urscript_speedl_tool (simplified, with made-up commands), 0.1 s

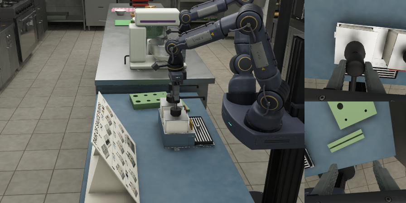R 178 550 1841, 0 100 0, 9 0 100, 61. L 111 589 1404, 6 100 2, -10 -1 100, 31. Base. Camera 820, 1 40 92, 100 -1 0

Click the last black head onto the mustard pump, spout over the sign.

right: speedl(in_tool([0.000, 0.000, 0.000, 0.00, 0.00, 0.00]), a=5)
right: rq_move(114)
left: speedl(in_tool([0.000, 0.000, 0.000, 0.00, 0.00, 0.00]), a=5)
left: rq_move(144)
set_base([0.000, 0.000, 0.00])
